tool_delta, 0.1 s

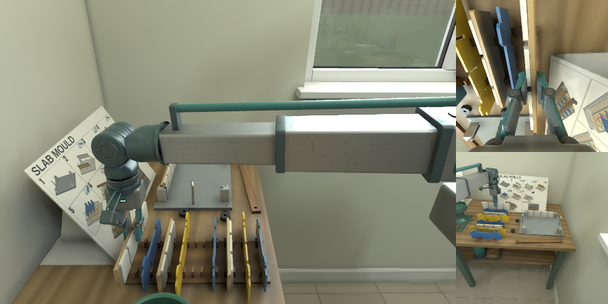R -215 473 521, 0 100 0, -100 0 -2, 12. Base. Camera 567, 0 45 89, 100 -1 0

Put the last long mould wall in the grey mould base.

R492495440500500507488 B500500500
